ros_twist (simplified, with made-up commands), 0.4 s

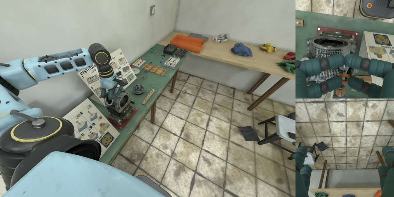R 419 -340 1137, 34 0 -94, 0 100 0, 112, tips 19 -66 131, 19 66 131, -19 66 131, -19 -66 131. L 361 385 1047, 1 -6 -100, -99 -13 0, 0, tips 19 7 108, 19 -7 108, -19 -11 109, -19 12 109. Base. Head 31 49. Camera 119 41 1466, 56 34 -75, 52 -85 0

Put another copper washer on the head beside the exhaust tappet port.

right_twist: {linear: {x: 0.000, y: 0.000, z: 0.000}, angular: {x: 0.00, y: 0.00, z: 0.00}}
right_gripper: {position: 0.112}
right_thumb: {thumb_x: 0.000, thumb_y: 0.000, thumb_z: 0.000}
right_index: {index_x: 0.000, index_y: 0.000, index_z: 0.000}
right_middle: {middle_x: 0.000, middle_y: 0.000, middle_z: 0.000}
right_ring: {ring_x: 0.000, ring_y: 0.000, ring_z: 0.000}
left_twist: {linear: {x: 0.003, y: -0.009, z: -0.004}, angular: {x: 0.01, y: 0.01, z: -0.04}}
left_gripper: {position: 0.000}
left_thumb: {thumb_x: 0.000, thumb_y: 0.000, thumb_z: 0.000}
left_index: {index_x: 0.000, index_y: 0.000, index_z: 0.000}
left_middle: {middle_x: 0.000, middle_y: 0.000, middle_z: 0.000}
left_ring: {ring_x: 0.000, ring_y: 0.000, ring_z: 0.000}
cmd_vel: {linear: {x: 0.000, y: 0.000}, angular: {z: 0.000}}
head: {pan: 0.00, tilt: 0.00}
